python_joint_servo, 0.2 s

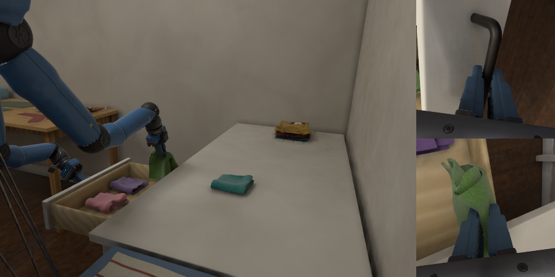R joints -26 33 68 0 -77 90, 656 62 855, 37 18 -91, 82 40 41, 12. L joints 40 -9 87 50 -94 -17, 377 243 714, 35 -70 -62, -28 56 -78, 12. Torso joints 651. Base. Camera -40 -989 1287, 65 70 -28, 74 -68 2
right.servo_j([-0.449, 0.579, 1.193, 0.004, -1.350, 1.564])
right.gripper.move(0.012)
left.servo_j([0.702, -0.150, 1.523, 0.870, -1.633, -0.305])
left.gripper.move(0.012)
torso.move(0.651)
base.move(0.000, 0.000, 0.000)

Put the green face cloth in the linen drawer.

right.servo_j([-0.450, 0.577, 1.181, 0.003, -1.334, 1.565])
right.gripper.move(0.007)
left.servo_j([0.705, -0.150, 1.519, 0.857, -1.635, -0.324])
left.gripper.move(0.000)
